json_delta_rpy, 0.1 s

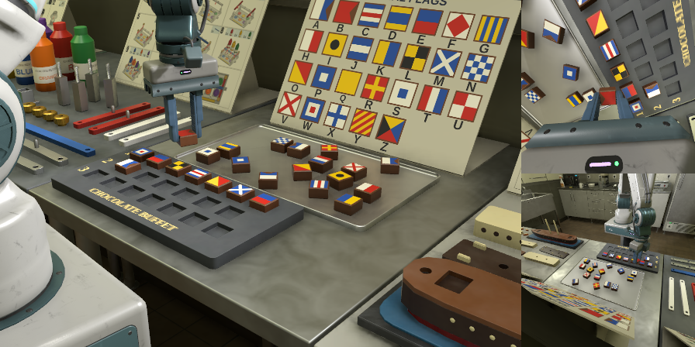R 489 261 74, 1 0 -100, -96 28 -1, 29. Camera -62 -542 423, 61 68 -41, 74 -67 -2

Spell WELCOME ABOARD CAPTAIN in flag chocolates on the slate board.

{"arm": {"position": {"x": -12.0, "y": -1.1, "z": 0.1}, "rotation": {"roll": 0.0, "pitch": 0.1, "yaw": -9.2}, "grip": 0.00}}
